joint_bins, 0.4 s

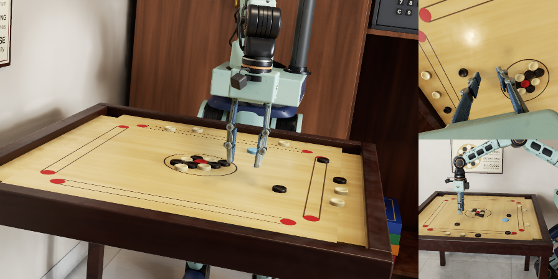R joints -1 57 16 60 -15 65 16, 670 100 65, 0 -1 -100, 0 -100 1, 46. Torso joints 204. Base. Camera 1981 273 428, -95 -18 -25, -22 97 11

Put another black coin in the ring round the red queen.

103 149 126 90 128 144 143 85 128 128 128 128
